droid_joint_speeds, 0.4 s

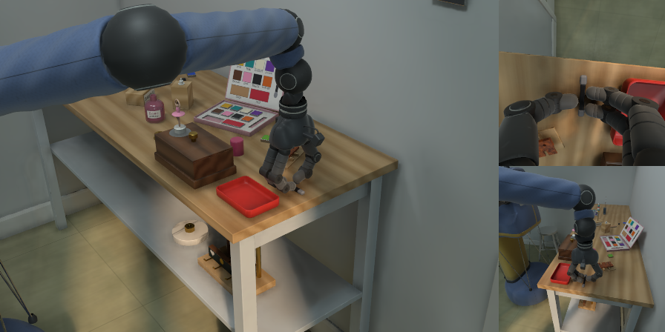R joints 125 57 -133 96 -75 17 -59, 751 -543 12, 0 1 -100, -100 -6 0, 11, tips 0 -17 158, 15 16 160, -15 16 160. Torso joints 490. Base. Camera 12 -1457 717, 49 72 -49, 82 -58 -3

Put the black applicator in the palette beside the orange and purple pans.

[-0.01, 0.00, 0.00, 0.00, 0.01, 0.00, 0.00, 1.00, 0.000, 0.004, 0.000, 0.000, -0.008, 0.000, 0.000, -0.009, 0.000, 0.000, 0.000, 0.000, 0.000]
